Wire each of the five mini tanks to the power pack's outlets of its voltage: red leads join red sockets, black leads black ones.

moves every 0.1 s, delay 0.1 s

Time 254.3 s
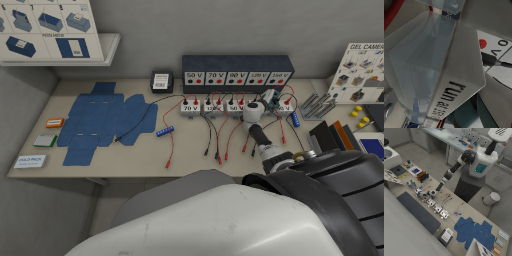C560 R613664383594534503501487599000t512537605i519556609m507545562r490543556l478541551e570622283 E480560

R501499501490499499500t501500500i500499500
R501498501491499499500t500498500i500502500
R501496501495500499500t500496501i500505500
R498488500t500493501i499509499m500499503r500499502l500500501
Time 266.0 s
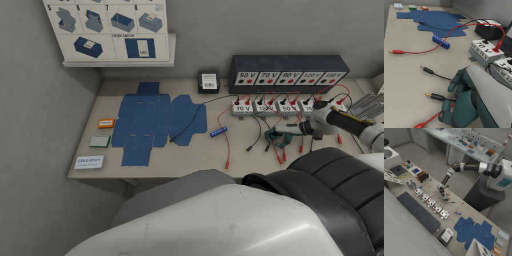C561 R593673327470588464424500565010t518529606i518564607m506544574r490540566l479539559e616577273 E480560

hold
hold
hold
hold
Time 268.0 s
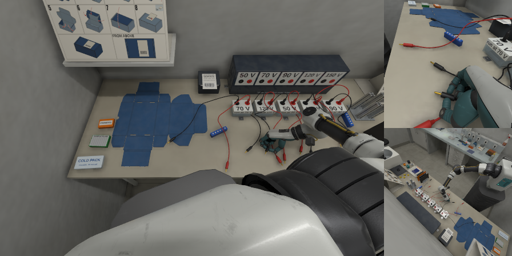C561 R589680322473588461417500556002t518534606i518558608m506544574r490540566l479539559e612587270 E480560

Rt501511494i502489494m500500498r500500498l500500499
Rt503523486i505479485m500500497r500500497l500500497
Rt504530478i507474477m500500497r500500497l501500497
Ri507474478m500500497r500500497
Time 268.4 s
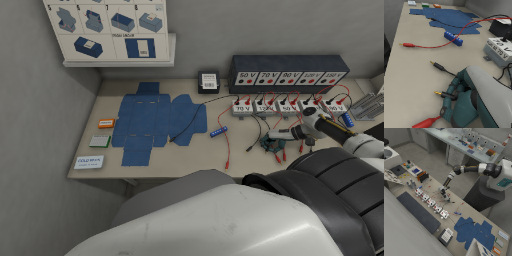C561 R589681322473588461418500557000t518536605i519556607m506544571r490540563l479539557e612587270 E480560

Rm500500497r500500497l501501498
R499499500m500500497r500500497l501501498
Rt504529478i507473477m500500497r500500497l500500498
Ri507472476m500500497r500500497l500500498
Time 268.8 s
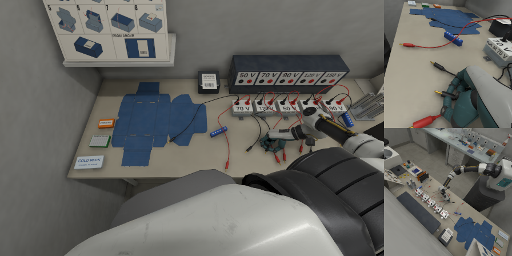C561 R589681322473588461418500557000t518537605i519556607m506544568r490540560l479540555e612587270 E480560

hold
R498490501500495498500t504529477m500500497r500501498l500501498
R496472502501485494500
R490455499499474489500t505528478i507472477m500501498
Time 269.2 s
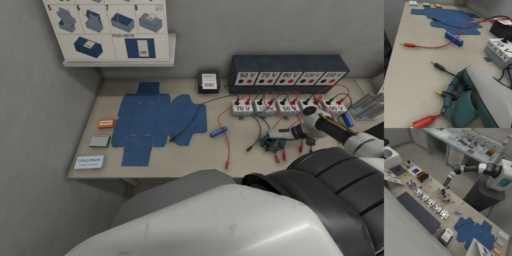C561 R589679322476589461416501554000t518537606i519557608m506544565r490540558l479540552e612587270 E480560

R480446490496466484500m500501498r499501499l500501499
R474450484493467479500t505528476i507471475m500501499
R475462486494479476500r500501499
R479475490497491475500r500502499e491442540
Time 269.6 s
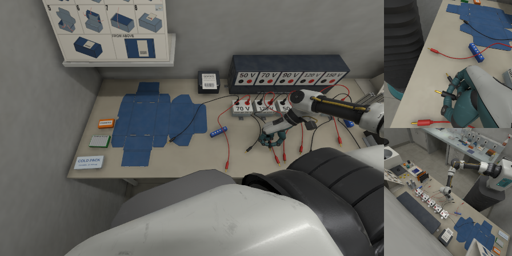C561 R584661319513588453404523516000t518538606i519557608m506545563r490541557l478542551e617566279 E480560

R481482493500497475500t505528477e487453536
R482487500503504478500t504525481i506474480m500500499r500501499l500501499e496487510
R483490510508512482500t503521485i505476484m500501498r500501498l500501498e509534474
R486492518513519484500t502518488i504480487e512551463
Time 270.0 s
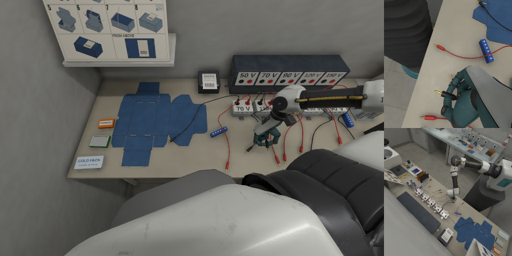C561 R579655317540580454415551515000t518538606i519557608m506545562r490543556l478542550e615549291 E480560

R489492521515520486500t502515491i503483490e506539473
R492493520514519489500t503518488i504480487m500500501r499500500l500500501e501511493
R492494519512518493500t503521486i504479485m500499501
R492495519511517495500t502517489i503483488
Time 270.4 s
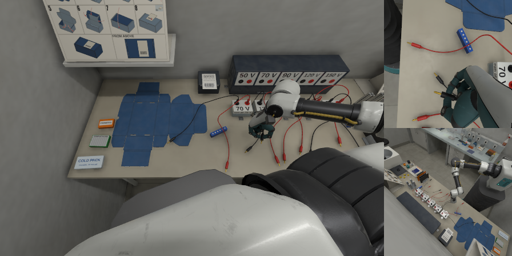C561 R575652326542581458433558547000t517536607i519556609m506546562r490543555l478543550e617562282 E480560

R493494518511516496500t502515490i503484489r500500501e500519490
R494494519512518496500e497541480
R492491527516527497500i503484490m500500501e493550478
R491488536521536498500t502517489i503483489l501499500
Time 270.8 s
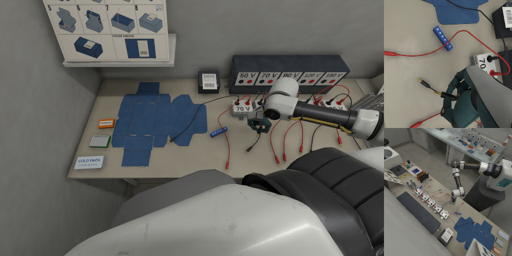C561 R573651332537584461447553566000t517536606i519556608m506545562r490543555l477543550e618568278 E480560

R491484542524542500500t503520487i504481486
R493483542525545503500t504523484i505478483
R496482541525546505500t504526481i505476480
R498482539525546507500t505528478i507474477
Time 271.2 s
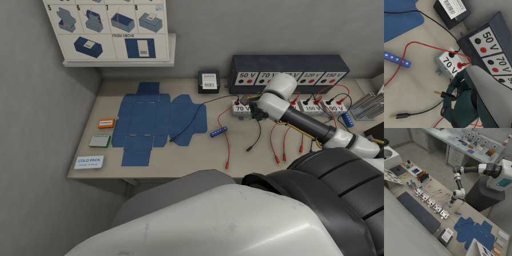C561 R569645350514596476500524597000t518536606i519556608m506545563r490543556l478542550e608594270 E480560

R500483536524545509500t505530475i507472474
R501484534523545510500
R503486531523545511500t505529476
R502488529522545512500
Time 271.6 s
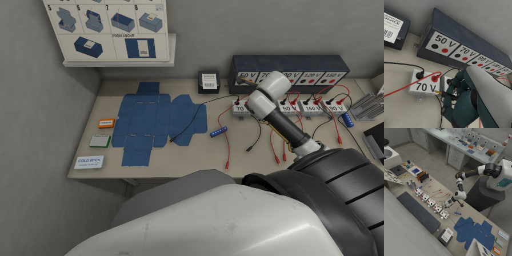C561 R569639364495600504553500585000t518538606i519557608m506545563r490543556l478542550e593611270 E480560

R502492528521546512500
R499496527520547512500
R495505527518548511500
R490514528514546510500
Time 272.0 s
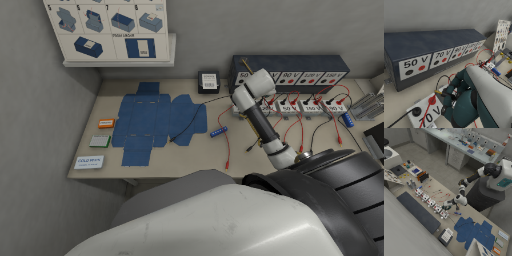C561 R570637374490595531589494545000t518538606i519557609m506545563r490543556l478542550e577621274 E480560

R487525527505537506500
R487531523497526503500t505527478i507472476
R492523513495514501500t504525481i506474479
R497510505t503522485i505477483m500500498r500501499l500501499
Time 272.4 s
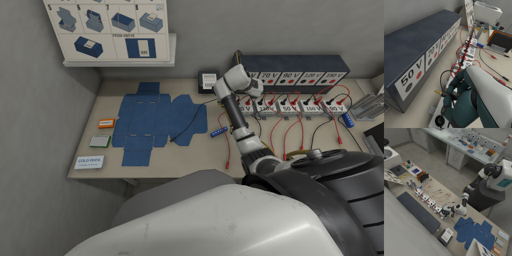C561 R566648384500593537600500501000t518537606i519556609m506545563r490543556l478542550e551624288 E480560

Rt503518488i505480486m500501498r500501498
Rt502514491i503484489r500501499
Rm500500501
hold
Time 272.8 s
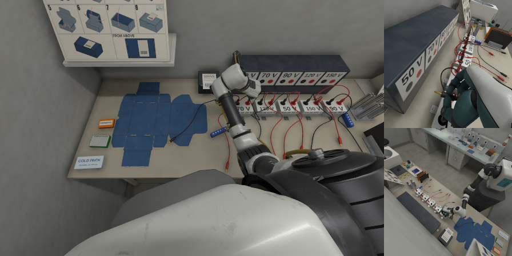C561 R566648384500593537600500500000t518537606i519556609m506546561r490544554l478543549e550624289 E480560

Rt502515491r500499501l501499501
hold
hold
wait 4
R499508515500501500500
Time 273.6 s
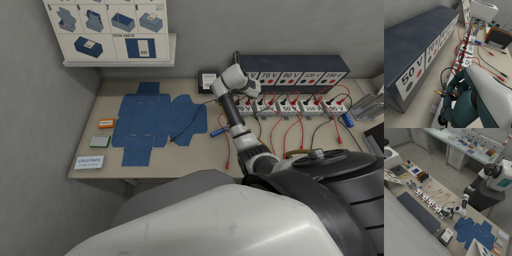C561 R566648384500593537600500500000t518537606i519556609m506546562r490543556l478542550e550624289 E480560

R499518530
R498521538499502500500
R499516534t503518489i504481486
R499508523t503521486i504478483
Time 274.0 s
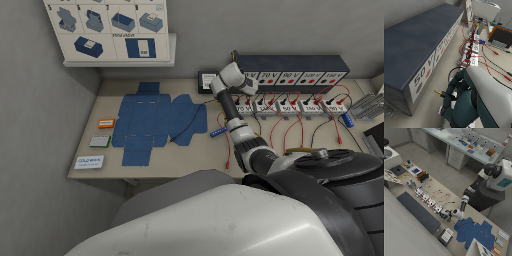C561 R566655394501593536600500498000t518537606i519556609m506546562r490543556l478542550e545619299 E480560

R500502513t503524484i505476481
R499498506
R500497504t503520488i505479485m500500499r500501499l500501500
Rt502515491i503483488
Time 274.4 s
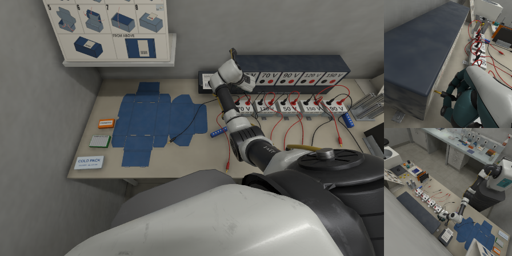C561 R566656400501593536600500498000t518537606i519556609m506546562r490543556l478542550e544616302 E480560

R499498501
Rm500500501
Rt503518489i504481486l500499500
Rt503521487i504478483r500499501
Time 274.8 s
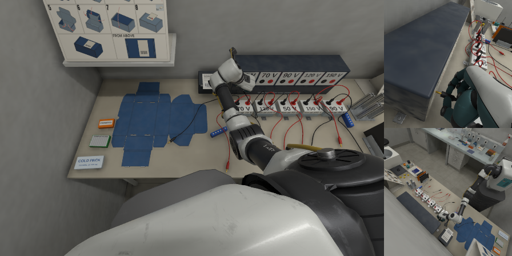C561 R566656400501593536600500497000t518537606i519556609m506546562r490544555l478543550e544616303 E480560

Rt504524484i506476480
Rt504526481i506475477l501500501
Rt505528478i508473474
Rt504526480i507474476
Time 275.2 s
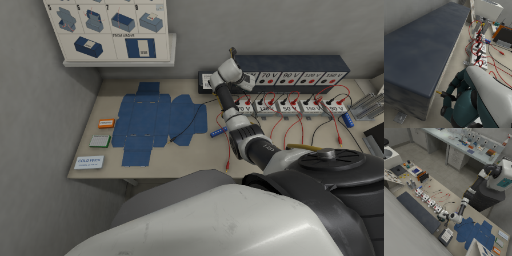C561 R566656401501593536600500498000t518537606i518556609m506546562r490543556l478542551e544616303 E480560

Rt504527480i507473476
Rt504523484i506476480m500500499r499501499l500500499
R500498501t503519487i505479483m500500498r499501498l500501498
R499498505500502500500t502516490i504481486m500500499l500501499
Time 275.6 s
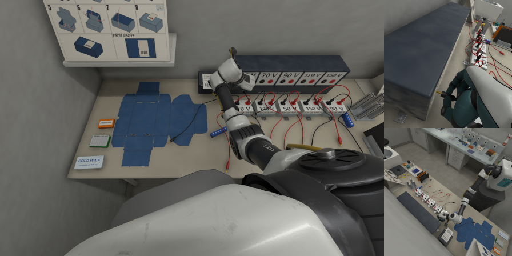C561 R566656401501593536600500498000t518537606i518556609m506546561r490544555l478542550e544616303 E480560

R499498509500504500500t503520487i505479483
R499497511501506500500t504523484i506477480m500500501r500500501l500499501
R499497510501507500500t504525481i506474477
R499497511501510500500t506528479i508472475
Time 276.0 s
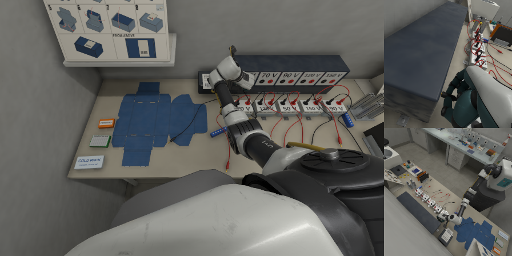C561 R566656404503593537600500491000t517537606i518556609m506546562r490544555l477542550e541612308 E480560

R499497510500509500500t506529477i508471472
R500497509500498500500l501500500
R501497509500491500500i508470473m500499501
R501498508501498500500
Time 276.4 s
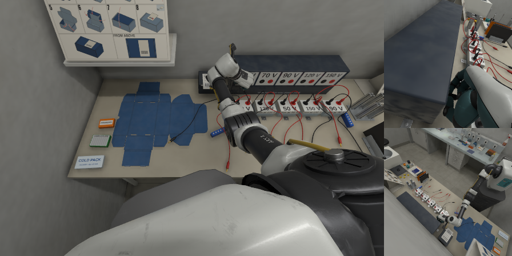C561 R566656405504593536599500488000t514539605i518558609m506546562r490544556l478542550e540609312 E480560

R501499508501507500500
R500498507501505500500
R501498507500498500500
R501498506500495500500
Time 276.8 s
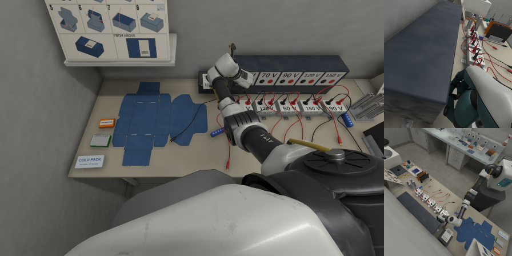C561 R566656406505593536599500486000t513539605i518558609m506545563r490544556l478542550e540609313 E480560

hold
hold
R501499502500495500500t508525481i507471476
R501499499500491500500t504512493i503485491
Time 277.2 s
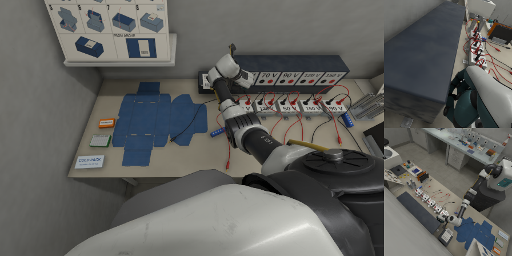C561 R566656406503593536600500490000t514539605i518558609m506545563r490544556l478542550e541611310 E480560

R501499498500492500500t500499500i500500501
R500497498t499498500i499503500
R500490495t499496500i499505500
R499481489t501493501i499507499m500499504r500499502l500499501
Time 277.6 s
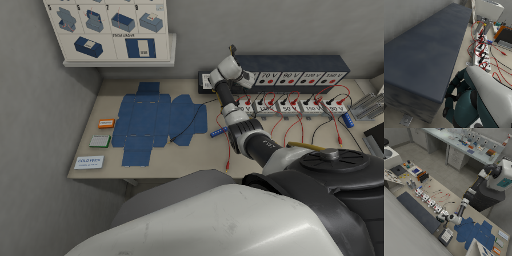C561 R566655404501593537600500497002t514536605i518560609m506545563r490544556l478542550e542613306 E480560

R500474479t503494501i500505499m500499506r500498505l501498505
R499474472t503497501i500502499m500500506r501496505l501499504
R500482476i500499499m500500506r500498506l501499506
Rt501500500m500500505r500500504
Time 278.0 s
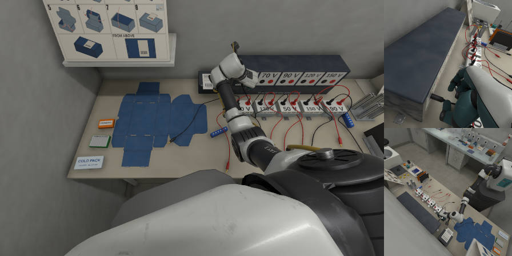C561 R566647396501593537600500497009t516530606i518565608m506544570r490540562l478540555e546618300 E480560

Rt501500500m500500504r500501503l500499504
Rr500500502l500500502
Rr500500502
R501491495502496499500t499489501i498512500m500500501l501500501
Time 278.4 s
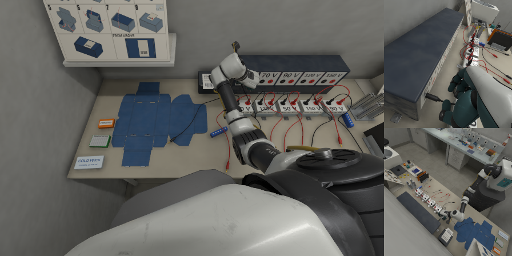C561 R566647396501593536600500497008t517530606i518564608m506544574r490541565l478539559e546618299 E480560

R505479487504489499500t497481508i497522511r500500501
R512473477501478498500t497481511i498519511
R518479468492467495500
R521491463483460491500
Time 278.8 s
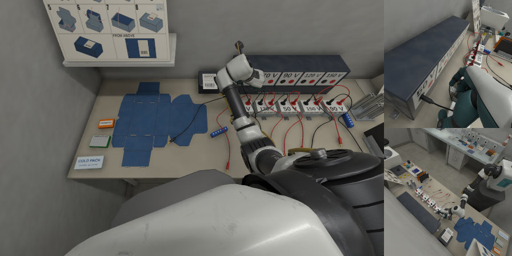C561 R569640390496593538599499515038t515511616i515585618m506544574r490541566l479539560e553621293 E480560

R521500462477457488500t500497502i500501501
R519505464475457487500
R518507465474458486500t501499500
R518507465473459486500
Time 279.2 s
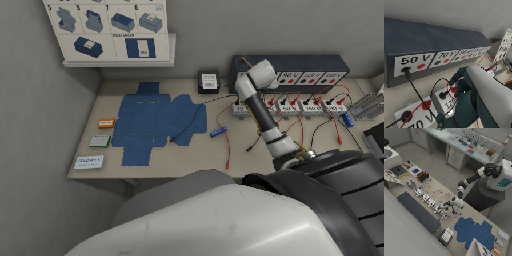C561 R576641376498600507576497565043t514507619i515587619m506544574r490541566l479539560e576619282 E480560

R518507465472460487500
R518506465471460488500
R518506464471459489500
R519506465470459491500
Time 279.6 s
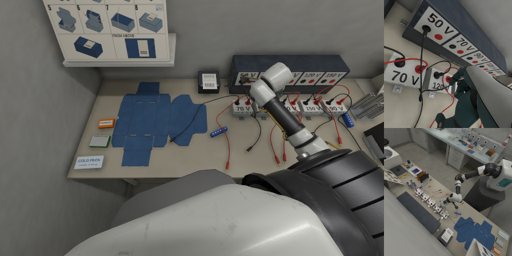C561 R585644360523593472528521594043t515507618i515587620m506544574r490541566l479539560e598605276 E480560

R519506465470460493500
R519505466469461495500
R519505465468460497500
R519505465467461501500
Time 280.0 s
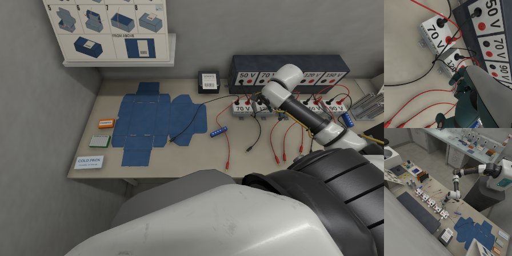C561 R594646346549576457484557581043t515507618i515587620m506544574r490541566l479539560e609591275 E480560

R520505465467462505500
R521505465467464510500
R522505466467465514500
R522507466469467521500
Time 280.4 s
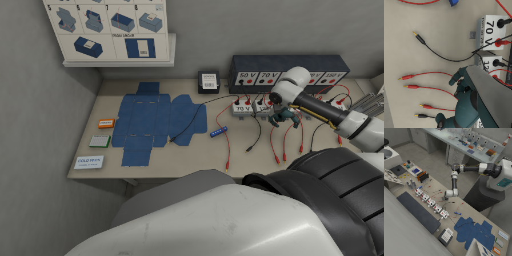C561 R603648333564562455447578533043t515507618i515587620m506544574r490541566l479539560e615577278 E480560

R522509467471471528500
R523511469475477535500
R522515472482485542500
R519520478492495544500
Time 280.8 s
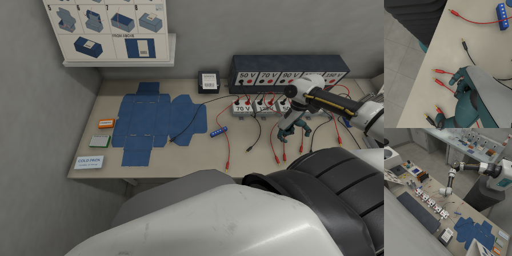C561 R611653321551572452416552489043t515507618i515587620m506544574r490541566l479539560e616571280 E480560

R515525485501507540500
R512528490506515535500
R508529494506521526500
R504529496505523518500
